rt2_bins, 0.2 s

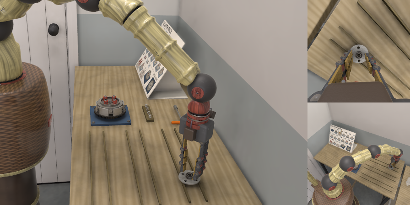R 697 -353 864, -1 1 -100, -77 64 1, 40. Base. Camera 469 -1273 1544, 10 89 -44, 100 -8 6

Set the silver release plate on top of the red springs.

0 128 128 122 128 128 128 178 128 128 128
